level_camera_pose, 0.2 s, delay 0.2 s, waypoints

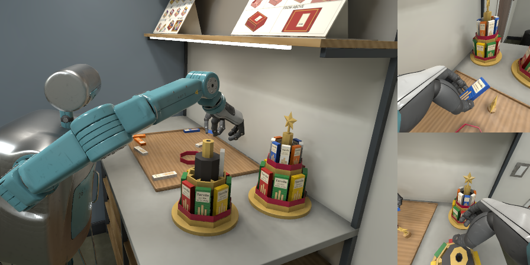R 86 286 845, -15 85 51, 99 12 9, 33, tips 15 23 125, 21 71 126, 3 70 126. L 70 401 1199, -22 89 -41, -98 -18 12, 23, tips 15 -28 124, 22 -65 126, 4 -66 125. Base. Camera 568, 1 32 95, 100 -3 0
R522571461485585551599512509033t500500500i500500500m500500500 L518600550478589459402482512023t500500500i500500500m500500500 B500500500

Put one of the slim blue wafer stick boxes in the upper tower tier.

R513566471482584551594498535034t500501500 L507587531469575442406486532008t502489497i500507498m500504499
